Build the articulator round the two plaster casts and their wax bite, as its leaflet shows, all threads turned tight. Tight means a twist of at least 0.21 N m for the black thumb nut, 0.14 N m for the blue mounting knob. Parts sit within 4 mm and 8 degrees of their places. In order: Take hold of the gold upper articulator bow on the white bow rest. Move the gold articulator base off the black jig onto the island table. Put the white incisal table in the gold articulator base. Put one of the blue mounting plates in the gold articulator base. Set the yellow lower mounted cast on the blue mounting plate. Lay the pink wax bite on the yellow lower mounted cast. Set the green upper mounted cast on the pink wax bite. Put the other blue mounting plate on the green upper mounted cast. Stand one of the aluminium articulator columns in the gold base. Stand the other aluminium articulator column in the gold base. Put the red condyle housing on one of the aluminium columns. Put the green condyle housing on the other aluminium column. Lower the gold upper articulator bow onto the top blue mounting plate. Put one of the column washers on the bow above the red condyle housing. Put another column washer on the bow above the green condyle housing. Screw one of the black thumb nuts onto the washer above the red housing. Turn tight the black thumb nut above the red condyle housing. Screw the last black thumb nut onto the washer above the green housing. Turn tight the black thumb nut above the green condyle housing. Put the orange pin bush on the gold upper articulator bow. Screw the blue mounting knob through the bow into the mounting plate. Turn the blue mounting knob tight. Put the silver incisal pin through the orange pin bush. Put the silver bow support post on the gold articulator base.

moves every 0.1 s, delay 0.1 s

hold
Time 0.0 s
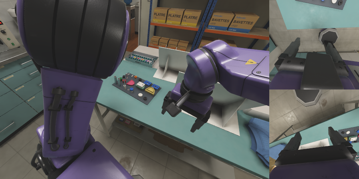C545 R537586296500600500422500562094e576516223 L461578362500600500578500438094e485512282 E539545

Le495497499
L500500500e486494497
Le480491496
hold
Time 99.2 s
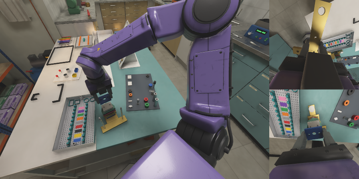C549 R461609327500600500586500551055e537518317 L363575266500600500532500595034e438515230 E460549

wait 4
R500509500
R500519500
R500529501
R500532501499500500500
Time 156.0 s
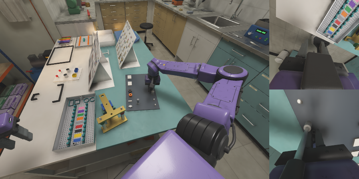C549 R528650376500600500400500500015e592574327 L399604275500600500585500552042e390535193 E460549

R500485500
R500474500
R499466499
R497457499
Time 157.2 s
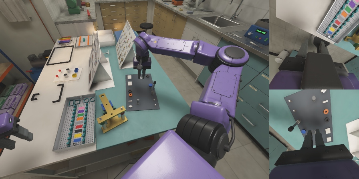C549 R505612369501600500400501500015e581556332 L399604275500600500585500552042e390535193 E460549

R467490437
R469494434
R469495433
R469496433
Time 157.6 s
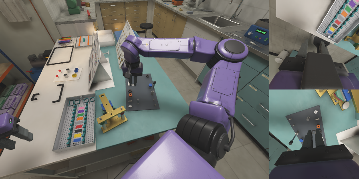C549 R494609347501600501400501500015e576551333 L399604275500600500585500552042e390535193 E460549

R471496434
R474497441
R479497450
R485498464
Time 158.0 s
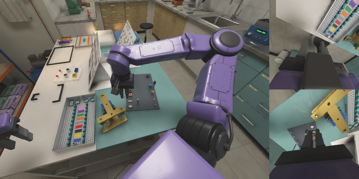C549 R485608326501600501400501500015e568545334 L399604275500600500585500552042e390535193 E460549

R490499477
R495499489
R498500495
hold
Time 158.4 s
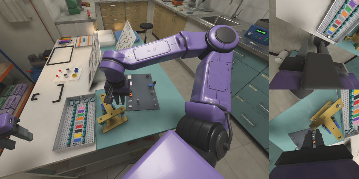C549 R482608320500600500400500500015e564543334 L399604275500600500585500552042e390535193 E460549

hold
hold
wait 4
R500508501
R500517501
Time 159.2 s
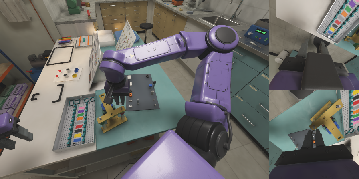C549 R482608320500600500400500500015e564543334 L399604275500600500585500552042e390535193 E460549

R500522500
R500520500
R500515500
R500510500
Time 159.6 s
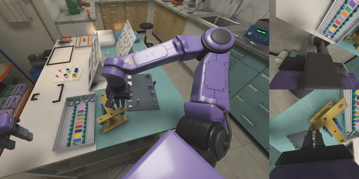C549 R482615320500600500400500500015e563545335 L399604275500600500585500552042e390535193 E460549

R500508500
R500508500
R500510500
R500512500
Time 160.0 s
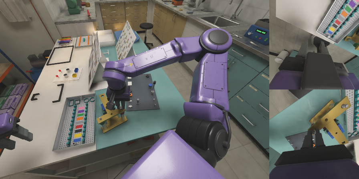C549 R482618320500600500400500500015e563546336 L399604275500600500585500552042e390535193 E460549

R500510500
hold
hold
hold
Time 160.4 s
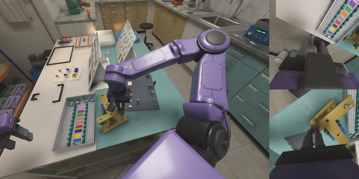C549 R482620320500600500400500500015e562547337 L399604275500600500585500552042e390535193 E460549

R501500499500500500510
hold
hold
R500501500
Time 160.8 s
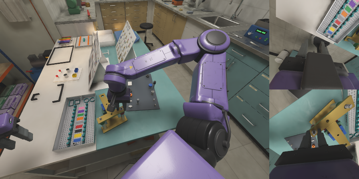C549 R482620320500600500400500500025e562547337 L399604275500600500585500552042e390535193 E460549

R500495501
R500484501500502500500
R503481507500511500500
R508489517500525500500
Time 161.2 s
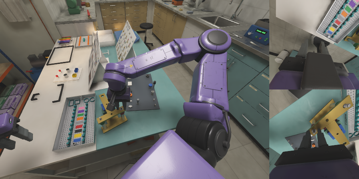C549 R483617321500600500400500504025e564546336 L399604275500600500585500552042e390535193 E460549

R512504526500537500500
R513516530500545500500
R513521528500547500504
R512523527500548500500
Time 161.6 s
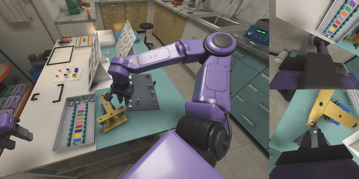C549 R486620330500600500413500549029e569550336 L399604275500600500585500552042e390535193 E460549

R512523524500548500500
R511525522501548500500
R510528520501547500500
R508533517501546500500
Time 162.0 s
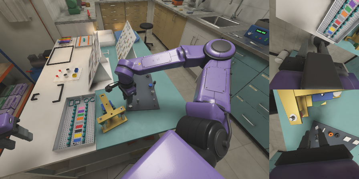C549 R490628338500600500453500588029e572555336 L399604275500600500585500552042e390535193 E460549

R506533513500541500500
R503530507500532500500
R501521504500521500500
hold
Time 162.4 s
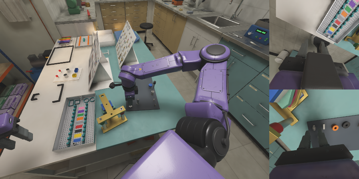C549 R492639341500600500492500600029e572559338 L399604275500600500585500552042e390535193 E460549

R500504500
hold
hold
hold
R501507499
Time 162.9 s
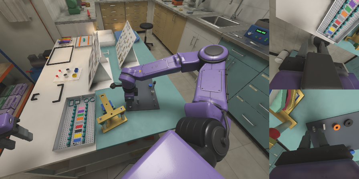C549 R492640341500600500496500600029e572560338 L399604275500600500585500552042e390535193 E460549

R501515499
R501520499
R501519499500501500500
R500515500
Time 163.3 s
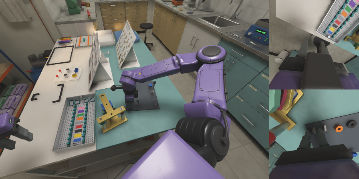C549 R492645341500600500496500600029e570561339 L399604275500600500585500552042e390535193 E460549

R501511500
R500506500
hold
hold
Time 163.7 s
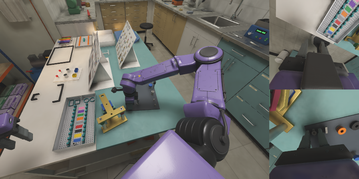C549 R492648341500600500496500600029e570562339 L399604275500600500585500552042e390535193 E460549

hold
R500500500500500500497
hold
R500500500500500500497
hold
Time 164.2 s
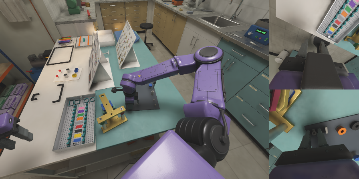C549 R492648341500600500496500600023e570562339 L399604275500600500585500552042e390535193 E460549

R500500500500500500497
hold
R500500500500500500497
hold
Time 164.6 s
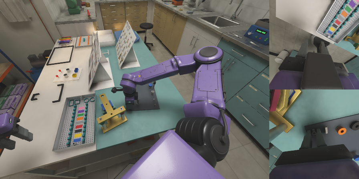C549 R492648341500600500496500600017e570562339 L399604275500600500585500552042e390535193 E460549

R500499500500500500497
hold
hold
hold
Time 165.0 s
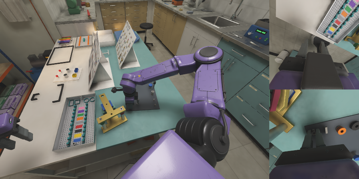C549 R492648341500600500496500600016e570562339 L399604275500600500585500552042e390535193 E460549

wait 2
R500492500
R500481499
R498464497
R494451494
R488442487
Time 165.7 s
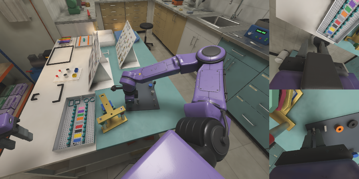C549 R492641341500600500496500600016e572559338 L399604275500600500585500552042e390535193 E460549

R481440480
R473444470
R466452463
R460462456
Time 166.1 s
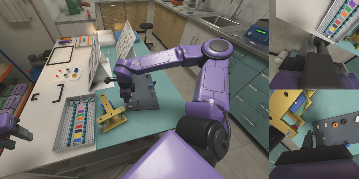C549 R485621333500600500496500600016e566550337 L399604275500600500585500552042e390535193 E460549

R455471452
R453479450
R454484451
R460488457
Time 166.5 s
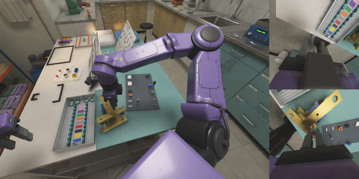C549 R470611318501600501496499600016e548541336 L399604275500600500585500552042e390535193 E460549

R468491465
R478494476
R486496485
R493499492
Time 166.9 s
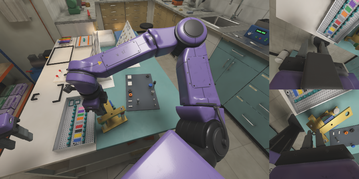C549 R460608306501600500496500600016e537538335 L399604275500600500585500552042e390535193 E460549

hold
R499500499
hold
hold
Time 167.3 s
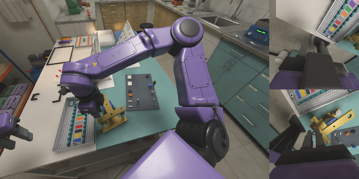C549 R459608305500600500496500600016e536538334 L399604275500600500585500552042e390535193 E460549

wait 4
R499509500
R499517500
R499522500
R500520500
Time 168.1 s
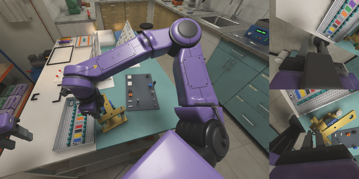C549 R459612305500600500496500600016e535539335 L399604275500600500585500552042e390535193 E460549

R500515500
R501511500
R500508500
R500508500
